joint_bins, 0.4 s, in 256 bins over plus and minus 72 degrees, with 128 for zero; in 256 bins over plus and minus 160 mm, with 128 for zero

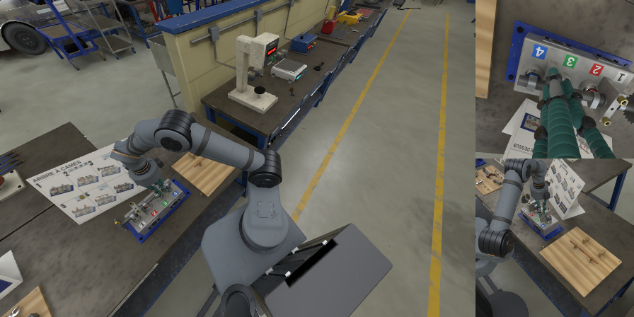R joints 34 -87 52 75 -17 61 134, 464 273 146, 0 0 -100, -99 14 0, 19. Torso joints 842. Base. Camera 1 130 856, 49 -30 -81, -52 -85 0

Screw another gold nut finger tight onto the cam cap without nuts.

127 129 128 130 129 125 45 38 130 128 128 128
